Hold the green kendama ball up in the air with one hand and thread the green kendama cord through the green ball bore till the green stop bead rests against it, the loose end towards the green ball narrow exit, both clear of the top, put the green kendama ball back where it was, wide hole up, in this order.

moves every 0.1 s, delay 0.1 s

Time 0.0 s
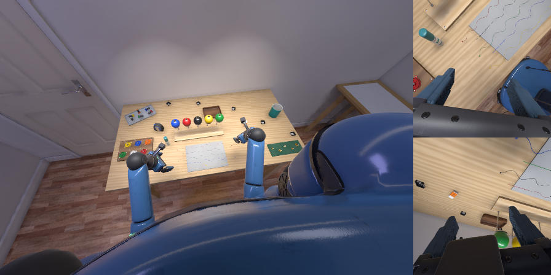C559 R553679370496583555418529450094e546650260 L442680324521591537568514428094e445650228

hold
B500498499
B499492498
B497484495
B496477493
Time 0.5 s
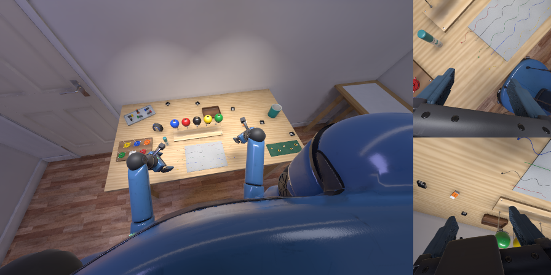C559 R554679370496583555418529450094e548650261 L443680324522590537568513428094e447650228

B495470491
B494463489
B493458487
B492455486
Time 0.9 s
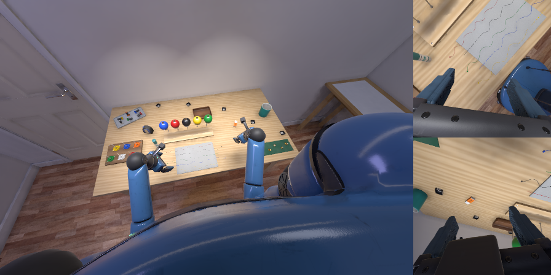C559 R553679370496583555418529450094e546650260 L442680324521591537568513428094e445650228

B491453485
B491451484
B491450484
B492451485
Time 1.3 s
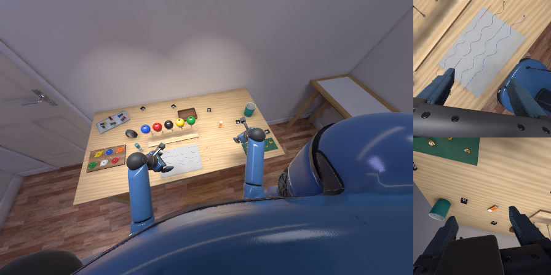C559 R553679370496583555418529450094e544650260 L442680324521591537568513428094e442650227

B492453486
B492457487
B493462488
B495467489
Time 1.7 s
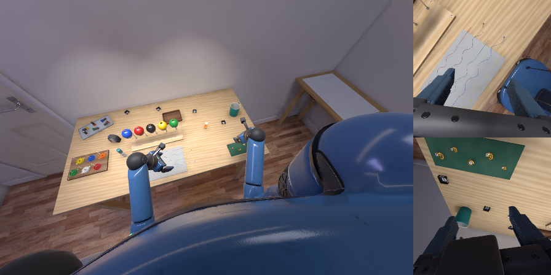C559 R553679369495583555418528450094e543649260 L442680324521591537568514428094e442650227

B496474492
B497481494
B498488496
hold
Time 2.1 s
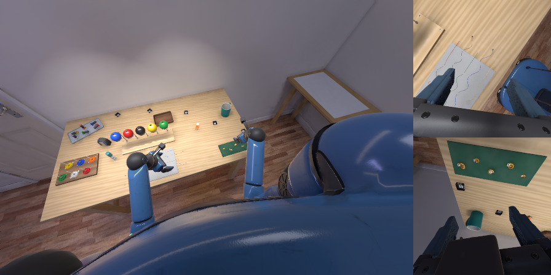C559 R553679369495583555418528450094e545650260 L442680324521591537568514428094e444650227

hold
R496499499500499499471 L497500499500500500460
R489499501501495496500 L492502499499500500460
R481499502501490492500 L487505499499501500460
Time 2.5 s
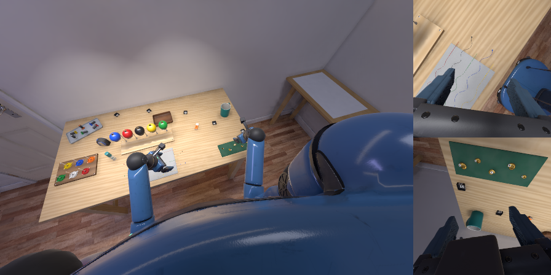C559 R553679370496583555419530449092e547650261 L442680324521591536568513428094e446650228

R471498504501484488500 L480507498498502501500
R462497505502479485500 L473509498497502502460
R455497505503475482500 L468511498497501501460
R451497505503474481500 L465513497498501500460
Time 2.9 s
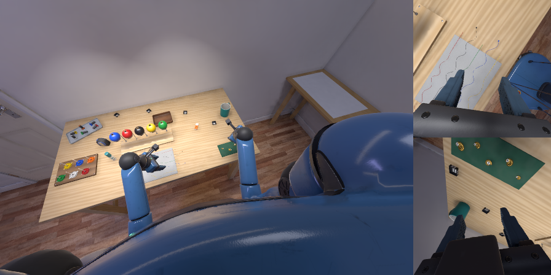C559 R537678371498582557443546431065e546650261 L431683323521592533566512426055e444650230

R450497506503473480500 L465513496498502500467
R450497506504473480500 L466512496497502500500
R450497507504473481500 L466511498497502500500
R451497507504473481500 L466512498498502500500
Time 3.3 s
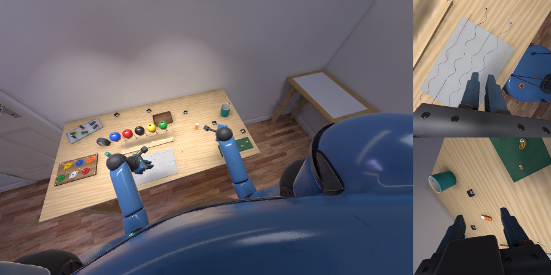C559 R516677374499579561492561421065e546650265 L416689322523593529564508423015e442649235

R451496506505473480500 L466512497498502500500
R450496506506472480500 L466512497498502499500
R450496506506473480500 L466512497498502499500
R450496506506473480500 L466512497499501499500
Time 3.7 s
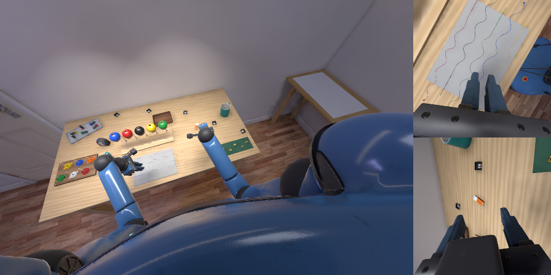C559 R493675376496575566543561434065e541649272 L401695320525593525561505421015e435648241

R449497506507473480500 L467511497499501499500
R449497506508473480500 L467511497499502498500
R450496506508473479500 L466511498500502498500
R450496506509473479500 L466512498500501498500
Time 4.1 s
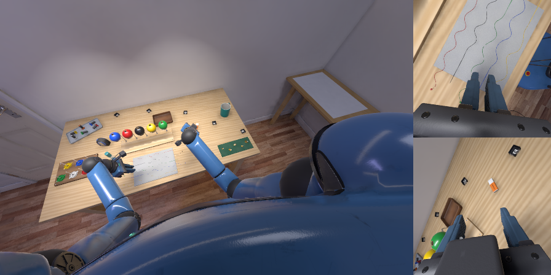C559 R470674379491569572582546467065e532647279 L386700319529593523559502419015e426646248

R449496506510473480500 L466512498500501498500
R450496506510473480500 L467511498500501498500
R453496505510476481500 L470510498501501498500
R459496504509479484500 L473508498501501498500
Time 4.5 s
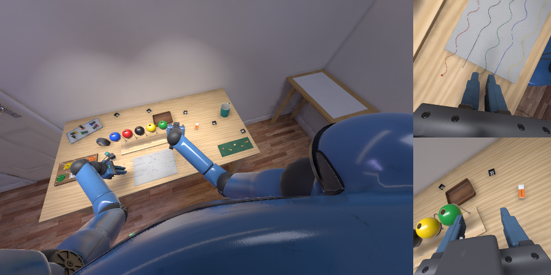C559 R448672382481561577598518510065e522644285 L371705318533592523558500418015e415641254

R470497503507484488500 L479506498
R480498502505489492500 L487504499501501500500
R491499501502494497500 L494502499
R498499500 L499499500500500500500
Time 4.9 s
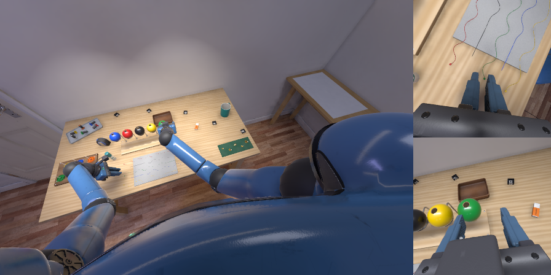C559 R436672383474558577595499532065e515640288 L363708317535590524556500417015e405635257

R501499500 L501499500
R501499500500500500500
hold
hold
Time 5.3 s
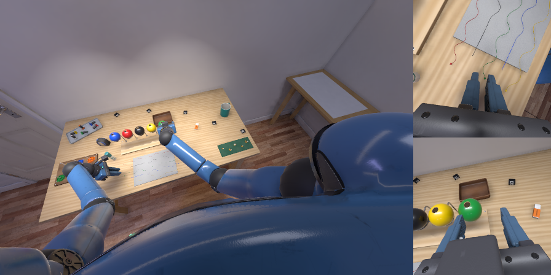C559 R436671383474558577595500533065e514640289 L362708317535591524557500418015e404635258

hold
hold
R501499500 L502499500
hold
hold
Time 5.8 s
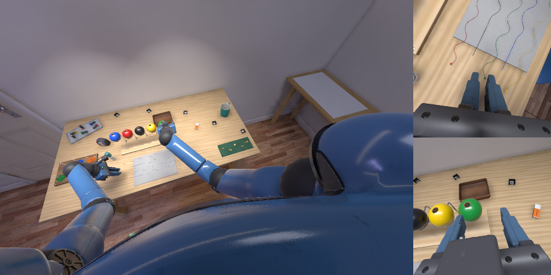C559 R436671383474558577595500533065e515640289 L363708317535591524557500418015e405635258

hold
R495504501
R490508501
R484512501
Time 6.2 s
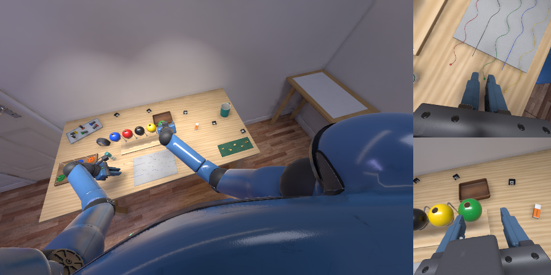C559 R435672383474558577595500533065e514640289 L363708317535591524557500418015e405635258

R481515502
R482515505
R486513508
R491511510
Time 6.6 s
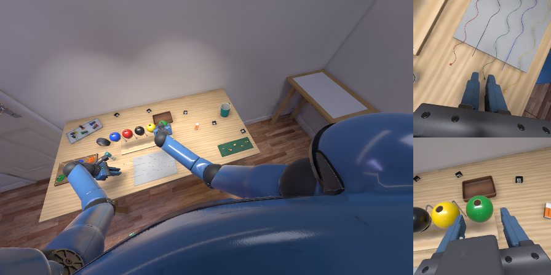C559 R427678384474558577595499532065e507635292 L363708317535591524557500418015e405635258

R495510512
R497508511
R498506510
R498505507
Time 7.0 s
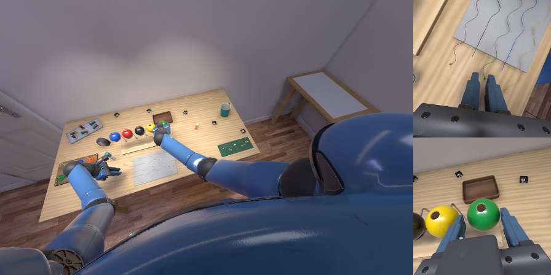C559 R424683389474557577595500532065e502630297 L363708317535591524557500418015e405635257

R498504504
R499502502
hold
hold
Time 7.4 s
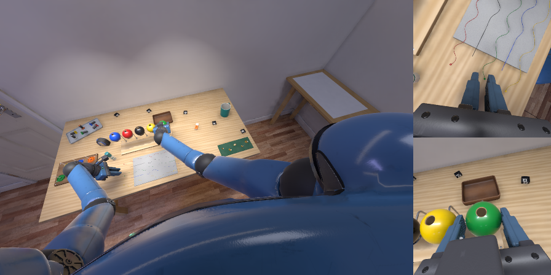C559 R423685392474558577595500533065e500628300 L363708317535591524557500418015e405635257

R501499500500500500460
R502499500500500500460
R502499500500500500460
R501500500
R500500500500500500490
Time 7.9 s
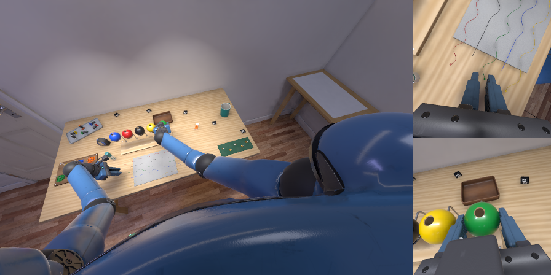C559 R424685392474558577595500533059e500628299 L363708317535591524557500418015e405635258

R500500500500500500490
R500500500500500500490
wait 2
R500494499 L500502500499500501500
R500487498 L501503499499499501500
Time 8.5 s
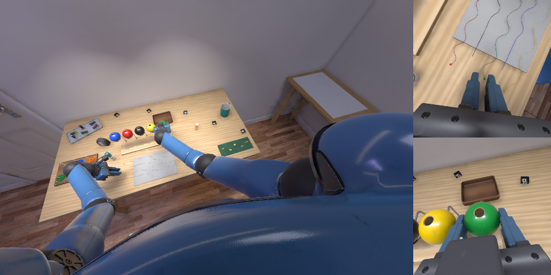C559 R424684392474558577595500533058e500628300 L363708317535591524557500418015e405635258

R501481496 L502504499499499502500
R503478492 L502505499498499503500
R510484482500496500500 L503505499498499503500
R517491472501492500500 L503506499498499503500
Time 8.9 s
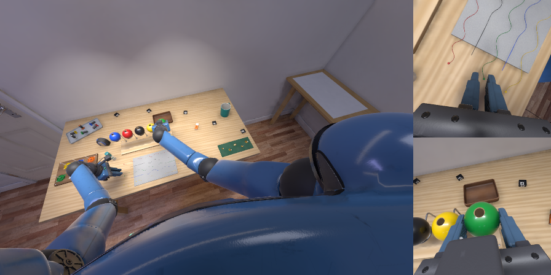C559 R425676389473558577594500534058e503631297 L364710317532592522558500418015e407636257

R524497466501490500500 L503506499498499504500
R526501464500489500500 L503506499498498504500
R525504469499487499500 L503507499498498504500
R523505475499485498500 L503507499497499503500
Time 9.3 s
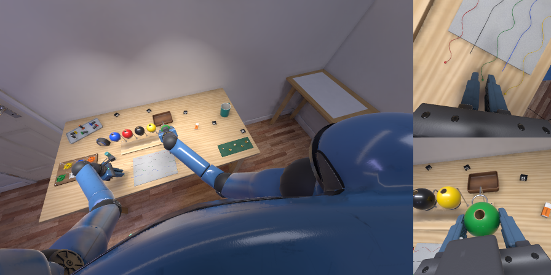C559 R435676374461558571588499548058e519643285 L365713317526595520560500420015e409637257

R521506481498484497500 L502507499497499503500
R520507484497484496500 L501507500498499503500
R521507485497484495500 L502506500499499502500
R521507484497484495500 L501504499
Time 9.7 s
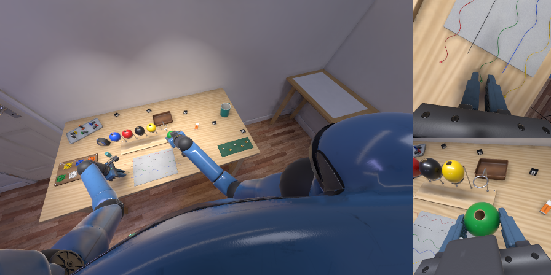C559 R445678365448563558573497568058e532647277 L366717316522596516561500421015e411638257

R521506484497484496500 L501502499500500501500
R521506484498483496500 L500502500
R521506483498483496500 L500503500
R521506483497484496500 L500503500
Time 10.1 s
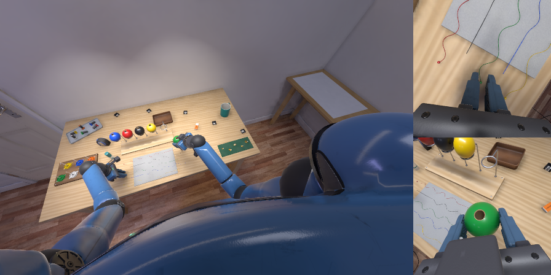C559 R454681358440569541553496585058e539649273 L366718316521596516561500421015e412639257

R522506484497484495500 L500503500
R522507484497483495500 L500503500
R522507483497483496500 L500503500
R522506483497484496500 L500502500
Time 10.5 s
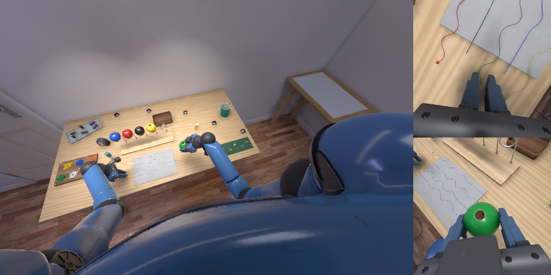C559 R464684351437574522529497596058e543649270 L366720316521596516561500421015e412638257

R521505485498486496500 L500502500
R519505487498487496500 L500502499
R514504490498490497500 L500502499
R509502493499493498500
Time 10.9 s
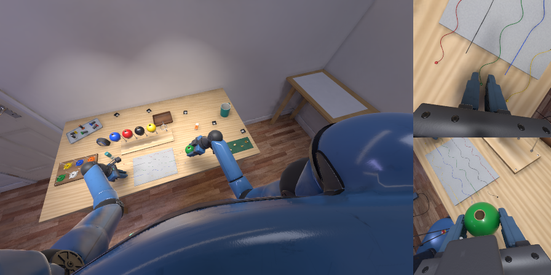C559 R474687344438578505507499600058e544649269 L366721316521596516561500421015e411638258

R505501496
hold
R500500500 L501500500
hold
